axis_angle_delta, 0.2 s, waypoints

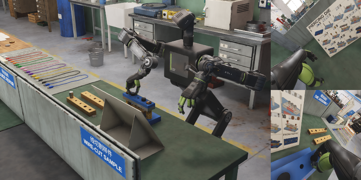R 437 -46 144, 2 -1 -100, 58 -82 2, 11, tips 14 28 124, 16 64 125, 6 45 62, -10 43 56, -22 42 50. L 439 396 209, 0 0 -100, -100 -1 0, 68, tips 15 -5 124, 24 -88 126, 6 -89 125, -10 -40 66, -21 -39 59. Base. Camera 1504 1344 939, -56 -72 -41, -78 63 -3

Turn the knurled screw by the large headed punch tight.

right position: 0.2 -0.2 0.0; rotation: 0.03 0.05 1.00 17.7; gripper: 1.7; thumb: 0.0 -0.5 0.0; index: 0.0 0.5 0.0; middle: 0.0 -0.1 0.1; ring: 0.0 0.0 0.0; little: 0.0 0.0 0.0
left position: 0.0 0.0 0.0; rotation: 0.98 0.17 0.07 0.1; gripper: 6.8; thumb: 0.0 0.1 0.0; index: 0.0 -0.1 0.0; middle: 0.0 0.0 0.0; ring: 0.0 0.0 0.0; little: 0.0 0.0 0.0
base: 0.0 -0.1 0.0
